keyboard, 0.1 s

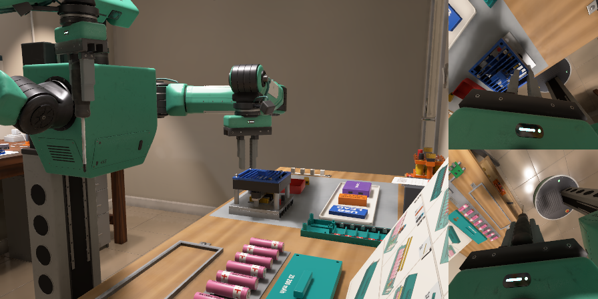R -259 4 710, -1 100 0, -71 -1 70, 29. L 56 181 940, 0 100 -1, -96 0 -29, 18. Base. Camera 309, 0 15 99, 100 1 0

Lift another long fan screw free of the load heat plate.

R> x29 L> a7 w3 e6
